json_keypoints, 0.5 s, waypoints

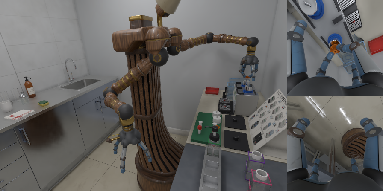R 3 -616 57, 0 0 -100, 0 100 0, 195, tips 0 -110 179, 109 0 179, 0 109 179, -109 0 179. L 704 327 284, 0 0 -100, -98 -19 0, 20, tips 0 19 178, 117 0 176, 0 -20 178, -115 0 177. Base. Camera 383 -1243 695, -37 86 -36, 93 36 -9
{"right": {"points": [3.1, -616.3, 176.9, 2.8, -723.9, 56.8, 2.9, -508.5, 57.0], "thumb": [0.0, -109.6, 178.9], "index": [109.4, 0.0, 179.0], "middle": [0.0, 109.4, 179.0], "ring": [-109.4, 0.0, 179.0]}, "left": {"points": [703.8, 327.5, 403.5, 684.2, 323.7, 283.5, 723.4, 331.3, 283.5], "thumb": [0.0, 19.2, 177.6], "index": [116.8, -0.2, 176.4], "middle": [-0.3, -20.3, 177.9], "ring": [-115.5, -0.1, 176.8]}, "base": [0.0, 0.0, 0.000]}

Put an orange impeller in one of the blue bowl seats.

{"left": {"points": [702.5, 327.2, 381.9, 692.4, 325.1, 261.7, 717.2, 329.9, 262.2], "thumb": [0.0, 13.5, 174.7], "index": [116.4, -0.2, 176.5], "middle": [-0.2, -10.1, 172.7], "ring": [-115.1, -0.1, 176.9]}, "base": [0.0, -0.1, 0.000]}
